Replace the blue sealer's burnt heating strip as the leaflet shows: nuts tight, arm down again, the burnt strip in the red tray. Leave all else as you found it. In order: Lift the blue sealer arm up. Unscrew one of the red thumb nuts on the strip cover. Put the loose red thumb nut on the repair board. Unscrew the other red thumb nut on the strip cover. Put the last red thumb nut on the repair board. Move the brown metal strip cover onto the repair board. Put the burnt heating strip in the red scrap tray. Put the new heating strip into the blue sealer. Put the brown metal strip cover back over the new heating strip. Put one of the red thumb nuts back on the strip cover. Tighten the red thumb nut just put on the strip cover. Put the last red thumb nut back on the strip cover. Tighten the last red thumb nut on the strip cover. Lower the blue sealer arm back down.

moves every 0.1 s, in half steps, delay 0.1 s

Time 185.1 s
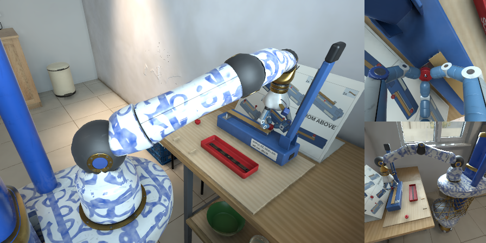C533 R583629443500600500415500552019t500482632i516509633m485508632e534553379

R500502500500608500500
R500502500500612500500i494497497
R500502500500612500500
R500502500500610502500e494494508
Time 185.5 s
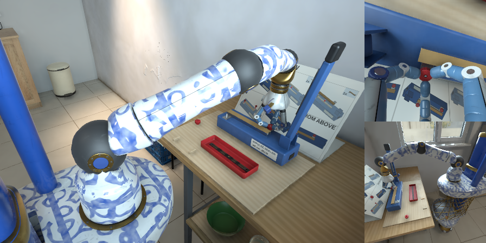C533 R583629443500600500471500596019t500482632i516509633m485509632e532551381

R500502502500610502500
R500502502498610500500
R500502502498610500500
R500502502500610500500e494494506
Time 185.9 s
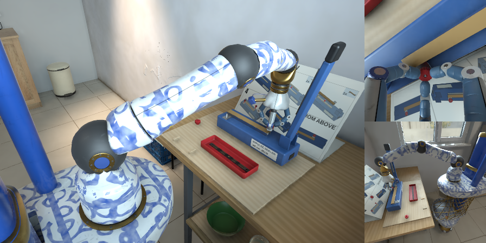C533 R583629443500600500551500586019t500482632i516508633m485508632e531549383

R500502500500612500500
R500502500500610500500
R500502502500610500500
R500502502500610500500
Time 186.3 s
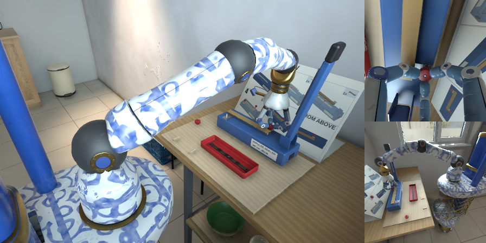C533 R583629443500600500598500520019t500482632i516508632m485508632e529547385

R500502502500610500500
R500502502498610500500
R500502502498610500500e491498513
R500502502500610500500
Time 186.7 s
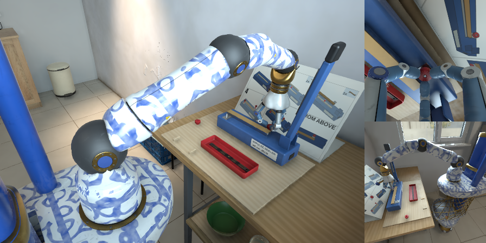C533 R583628443500600500581500441019t500482632i515508632m485508632e526545389

R500502502500610500500
R500502502498610500500
R500502502498610500500
R500502500500602498500
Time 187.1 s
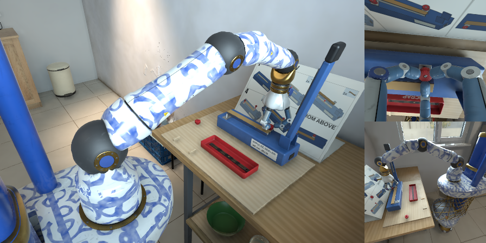C533 R583628443499600500511500401019t500482632i515508632m485509632e524544392

R500502500500564498500
R500502500500522500500
Rm503496498
hold
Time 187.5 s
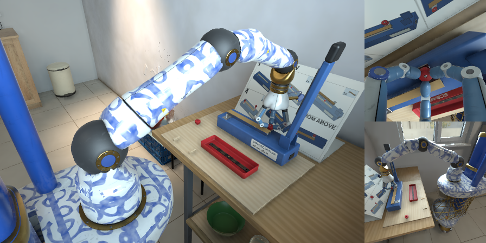C533 R583628443500600500463500407019t500482632i516508632m485509632e522543394

Ri496499498m503497498
Rt500501500i499500500m501499500
Rt500499500i501500500m500501500
Ri502501500m499501500
Rt500497500i502501500m498501500
Rt500497500i503502500m497502500
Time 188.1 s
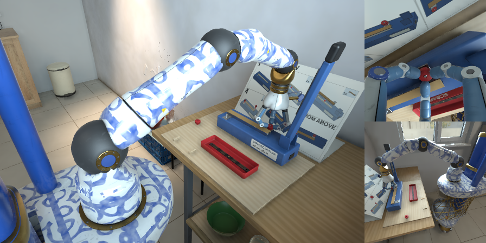C533 R583629443500600500463500407020t500482632i516508632m484509632e522543394

Rm497502500
Ri502501500
R500498500500492500500t500499500i501501500
R500498500500454500500t500499501m499500501e509504489
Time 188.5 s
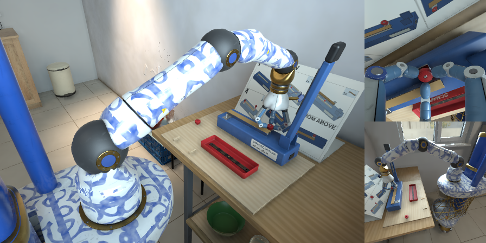C533 R583629443500600500463500407027t500479632i519510632m481511632e522543394

R500498500500414500500t500499501
R500498500500394500500
R498498500500390500500
R500500500500390500500
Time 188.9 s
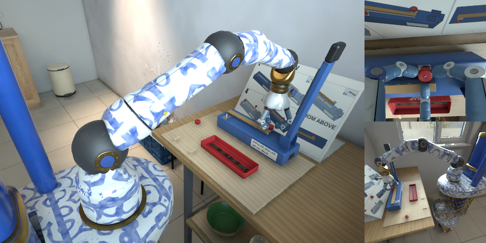C533 R583628443500600500516500401029t500478633i519511632m480511633e524544391

R500500500502390500500
R500500500502390500500e515506481
R500498498500390500500
R502498500500390500500
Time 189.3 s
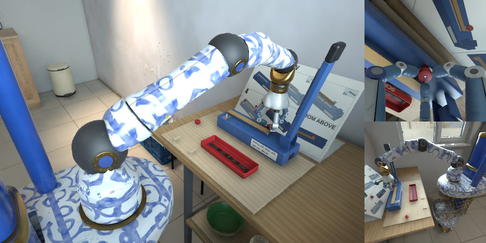C533 R583628443500600500584500445029t500478633i519511632m480511633e526545388

R500500502500392500500
R500500498500392500500
R500500498500390502500e511512485
R500500500500390500500
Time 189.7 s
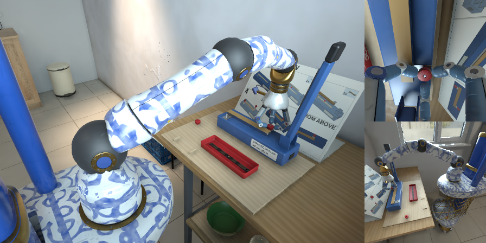C533 R583628443500600500597500525029t500478633i519511632m480511633e528546386

R502500500500390500500
R500500500500390500500
R500502500500390500500e513516485
R500500500500392500500
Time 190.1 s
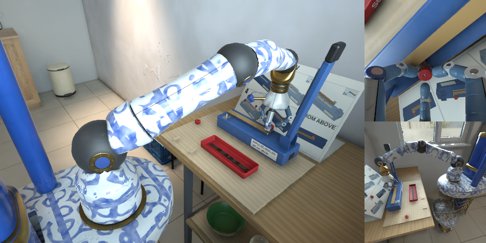C533 R583628443500600500546500589029t500478633i519511632m480511633e531549383

R500500500500390500500
R500500502502390500500
R500502500502390500500
R500502498500390500500
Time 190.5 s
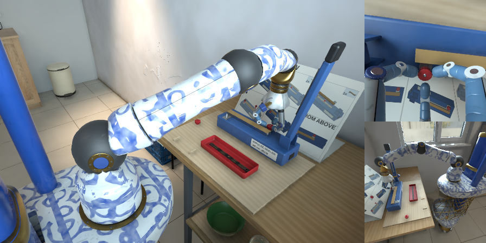C533 R583629443500600500466500594029t500478633i519511632m480511633e533551381

R500502500500398500500
R500500500500436500500
hold
hold
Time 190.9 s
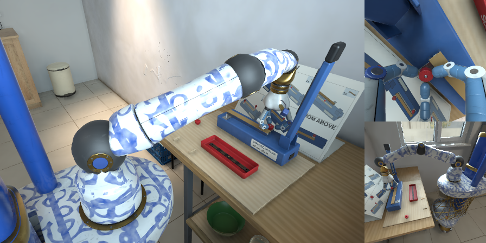C533 R583629443500600500414500551029t500478633i519511632m480511633e534553380

R500500500500500500500
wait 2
Rt500503500i498499500m503499500
Rt500505500i496498500m505498500
Rt500505500m505498500
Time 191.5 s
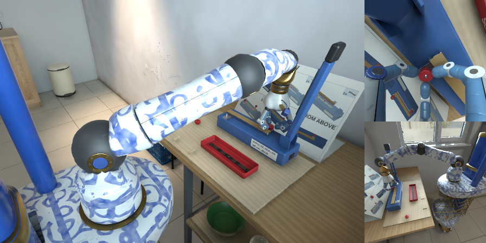C533 R583629443500600500414500550026t500479633i518510632m481511633e534553380

Rt500504500i496498500m504497500
Rt500503497i494497496m505496496
Rt500507494i488493491m512493491
Rt500509493i486492489m514492489
Rt500508495i487493491m512494491
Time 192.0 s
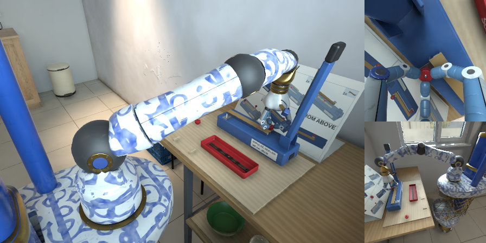C533 R583629443500600500414500550019t500483632i516509632m485508632e534553379

R500498500500508500500i486492490
R500498500500544500500t500509494m513493490e500500500
R500500500500584500500i485492489m513492489
R500500500500602500500i484492488m513491489
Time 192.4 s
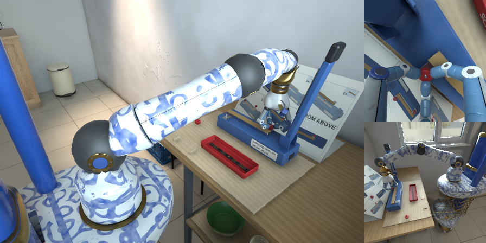C533 R583629443500600500422500562018t500483632i516508632m486509632e534553380

R500498500500604500500t500510493i483492487m514491488
R500498500498604500500
R500498500498606500500t500511492i482492486m515491487e493492508
R498498502500606500500t500512492i481491486m516490487
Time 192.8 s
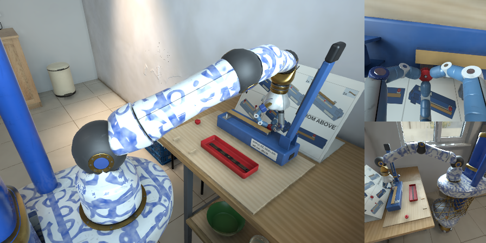C533 R583629443500600500488500599018t500483632i517508632m486509632e532551382

R500498502500606500500i481491485
R500498502500606500500t500513491i480491484m517489486
R500498502500604500500
R500498502500604500500i479490483m518489485e492494506
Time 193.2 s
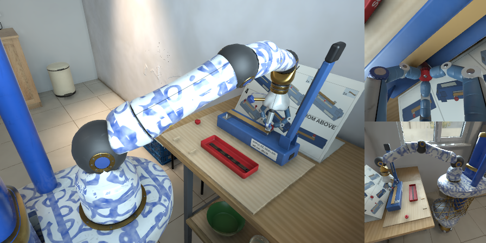C533 R583629442500600500563500578018t500483632i516508632m486509632e530549384

R500498502500606500500t500514490i478490482m518489484
R500498502500606500500
R500498504500606500500
R500498504500606500500
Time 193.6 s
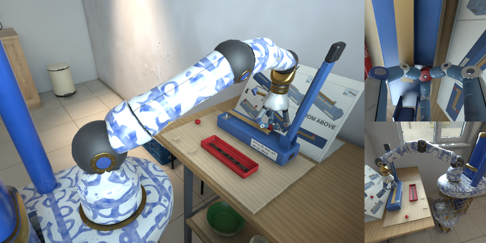C533 R583629442499600500600501510018t500483632i516508632m486509632e529547386

R500498504498606500500
R500498502498606498500e493494510
R500498502500604498500
R502498502500592500500t500513491i479491483
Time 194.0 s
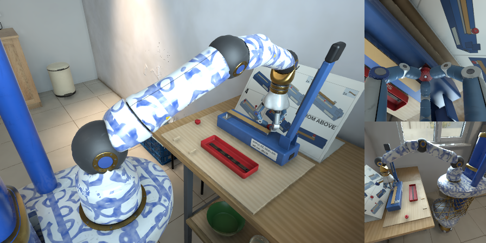C533 R583629443500600499576500435018t500483632i516508632m486509632e526545389

R502498502500574500500
R502498502500544498500
hold
Rm517488485
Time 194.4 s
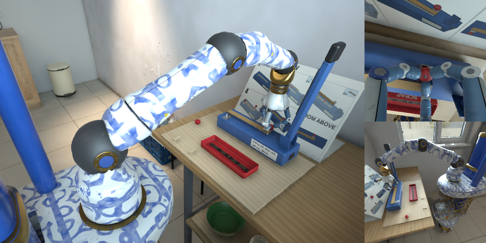C533 R583629443500600500532500405018t500483632i516508632m486509632e525544390

R502498502500500500500
R502498502500506500500
R502498502500532500500
R502498502500560500500
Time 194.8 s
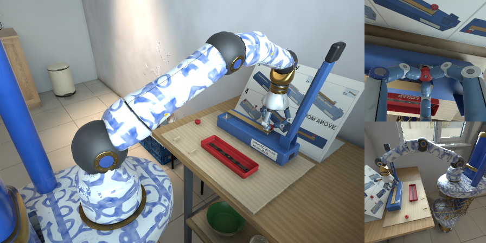C533 R583629443500600500530500405018t500483632i516508632m486509632e525544390

R502498502500566500500
R502498500498558500500
R502498500498550500500i478493483m515486485
R502498500500544500500t500512492i477495483m514484485
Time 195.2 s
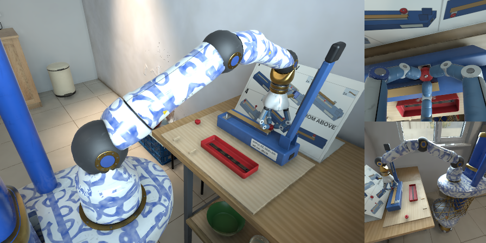C533 R583629443500600500487500401019t500483632i518506632m487512632e523544393

R502498500500526500500i476496482m514482484
R500500500
Ri477497484m513481484
R500500500500502500500
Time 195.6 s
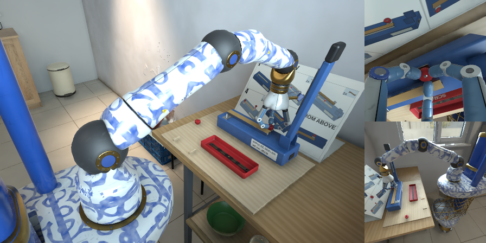C533 R583629443500600500468500405019t500483631i517506632m487513633e523544393

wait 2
Rt500509495i483495488m512486488
Rt500503499i493499497m504494497
Rt500499500i501500500m499500500
Rt500498500i501501500m499501500
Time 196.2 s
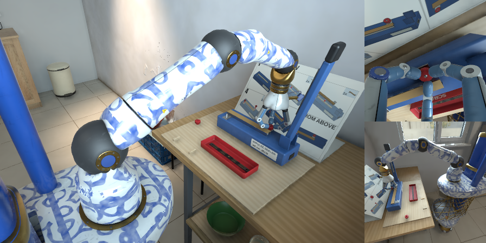C533 R583629443500600500467500406019t500483632i517506632m487513633e523544393

Rt500497500i502501500m498501500
Rt500497500i503502500m497501500
Rt500495500i505504500m493503500
Rt500493500i505506500m492502500
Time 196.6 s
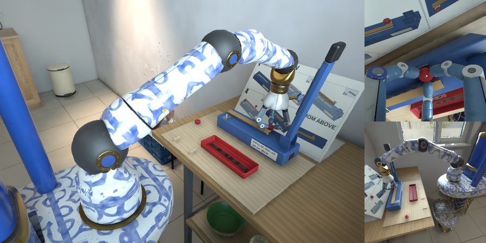C533 R583629443500600500467500406025t500480632i519507632m485514633e523544393

Rt500494501m493500500
Ri502504501
Rm498498500
Rm499499500
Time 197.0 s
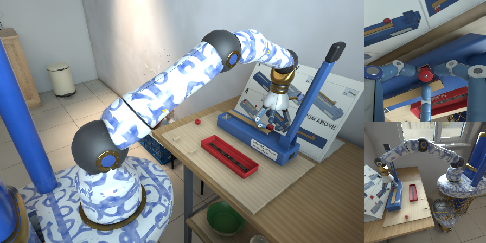C533 R583629443500600500467500406038t500473633i523513633m477514633e523544393

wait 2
R500496500
R500486500
R496474502500498500500
R479464511500486500500
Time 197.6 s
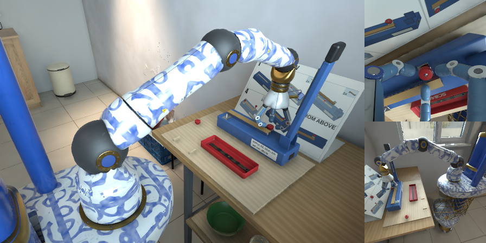C533 R583627443500600500467500406038t500473633i523513633m477514633e522543393

R457462523500468500500e482466495
R432478536500448500500e476464499
R413496547500430500500e470466506
R403506554500422500500e471472510
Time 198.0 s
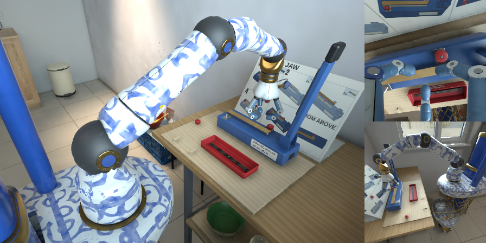C533 R572621449500600500496500400038t500473633i523513633m477514633e518537393

R403506552500418500500
R407506550500412500500
R411506548500406502500
R424506537500404502500
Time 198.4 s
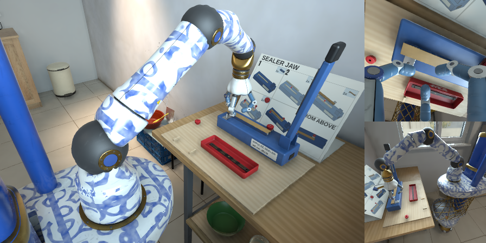C533 R551623461501600500558500418038t500473633i523513633m477514633e512531396

R436506530500402502500e500502502
R438512528500402502500e504508504
R436522530500402502500e501512510
R422532537502404500500e497516520
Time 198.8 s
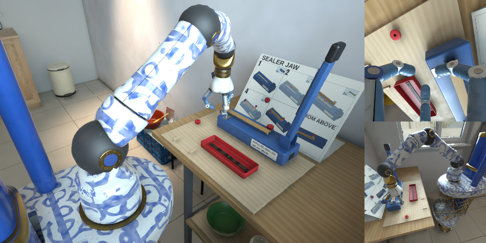C533 R536625468500600500598500479038t500473633i523513633m477514633e511531397

R414538541502410500500
R426534537500426502500
R442530528500442502500
R469516514500468500500
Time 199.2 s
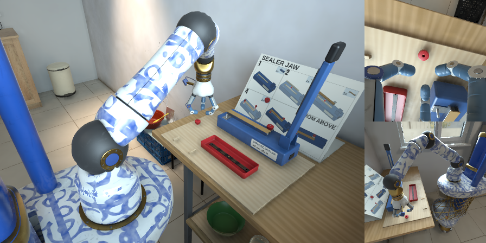C533 R520633476500600500592500540038t500473633i523513633m477514633e509535403

R488504505
hold
hold
R502520498
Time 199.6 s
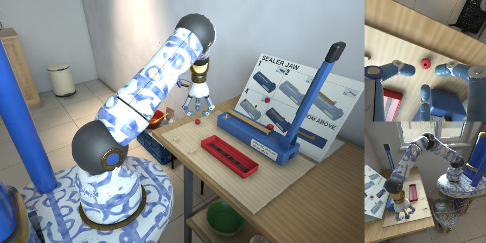C533 R517634477500600499588500548038t500473633i523513633m477514633e509537405

R502538498
R502540500
R500532500
R500526500
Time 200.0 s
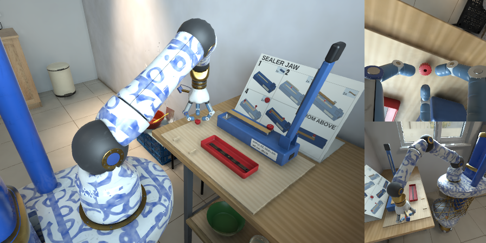C533 R517641477500600499588500548038t500473633i523513633m477514633e509540406

R500522500
R500512500
hold
hold
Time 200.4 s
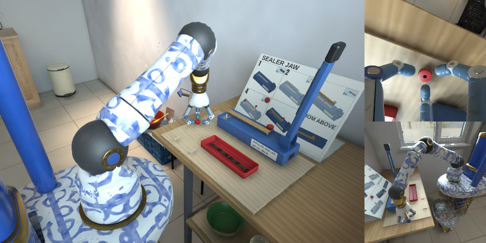C533 R517645477500600499588500548038t500473633i523513633m477514633e510542407

hold
Rt500506500i495497500m505497500
Rt500512500i490494500m510494500
Rt500502499i497498498m502498498
Rt500499500i499499500m501499500
Rt500502500i496498500m504498500
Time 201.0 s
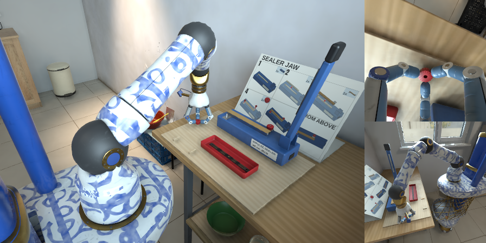C533 R517645477500600500588500548023t500481633i517510633m483510632e510542407

Rt500503501i496498501m503498501
Rt500504500i496498500m504498500
Rt500501499i498499498m502499498
Rt500503497i495497496m505497496
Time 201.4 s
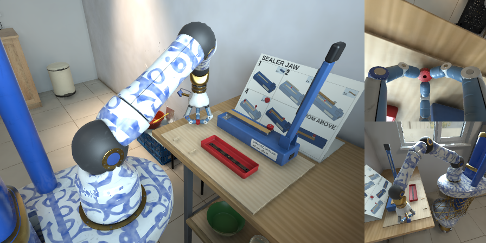C533 R517645477500600500588500548020t500481633i516509633m484509633e510542407

Rt500505496i491495494m508495494
Ri492496495
Rt500503498i495498497m505498497
Ri495497497
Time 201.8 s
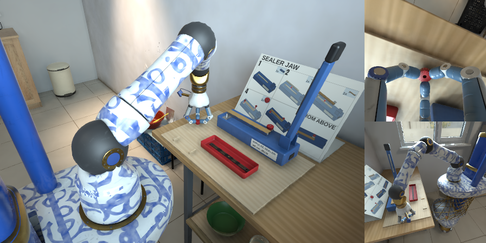C533 R517645477500600500588500548018t500482632i515508632m485508632e510542407

Rt500504498i494497496m506497497
R500490500
R500472500
R500468500e503488488
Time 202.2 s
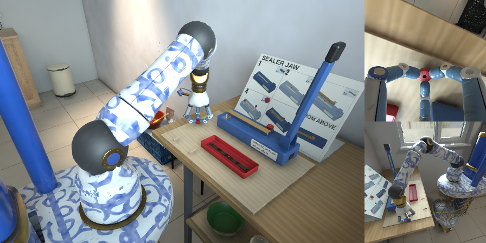C533 R517643477500600500588500548018t500482632i515508632m485508632e510541407

R500482500i493496496m507497496e506496492
Rt500505497i492496495m508496495e502500498
hold
hold
